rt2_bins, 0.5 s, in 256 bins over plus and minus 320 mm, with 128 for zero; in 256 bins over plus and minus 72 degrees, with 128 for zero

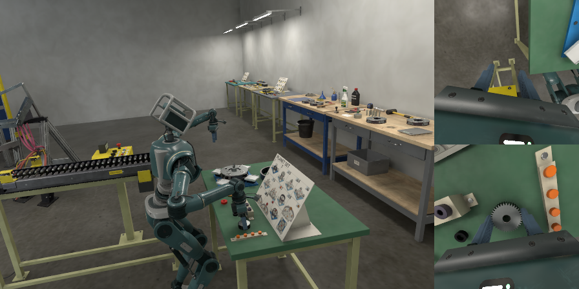R 266 -471 21, 11 -3 -99, -26 -97 0, 57. L 425 425 201, 0 0 -100, -49 -87 0, 50. Base. Camera -203 -1638 819, 28 91 -29, 94 -32 -8

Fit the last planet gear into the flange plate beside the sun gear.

0 128 130 138 128 128 129 148 128 128 128 128 128 128 138 128 128 128
